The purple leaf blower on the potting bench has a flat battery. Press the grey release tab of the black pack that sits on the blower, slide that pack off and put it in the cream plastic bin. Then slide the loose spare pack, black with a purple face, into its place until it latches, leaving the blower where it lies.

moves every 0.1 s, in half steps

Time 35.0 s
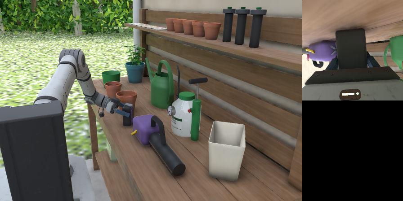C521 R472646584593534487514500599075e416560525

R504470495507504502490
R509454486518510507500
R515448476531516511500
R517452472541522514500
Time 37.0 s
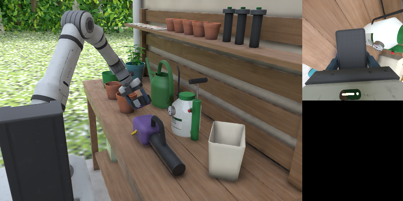C521 R488626563549587496584451478075e434521494

R514492479533540513500
R516492478533542513500
R516494478531542511500
R517494477531542511500
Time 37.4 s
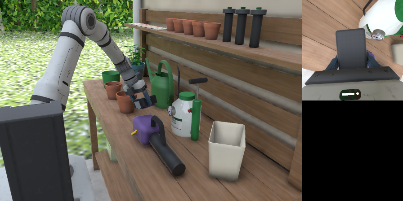C521 R492626559541591503576468444075e438517488

R516494475531544511500
R519498473529544511500
R521500471527544512500
R518508468524544512500
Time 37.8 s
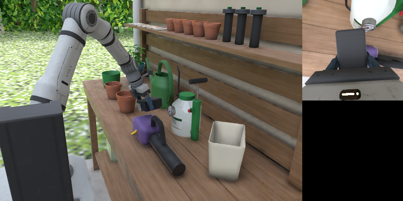C521 R496626553534593510555489417075e440514482

R517512467523542510500
R509518473516530508500
R498522484510516503500
R494518492
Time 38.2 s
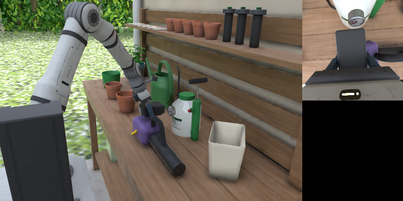C521 R497631548532594513538500408075e443514480

hold
R499496498500500500500
hold
hold
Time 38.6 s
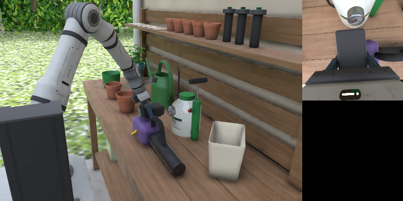C521 R497632548531594513538500408075e443514480

R494506499
R490514497
R489518496
R489512496
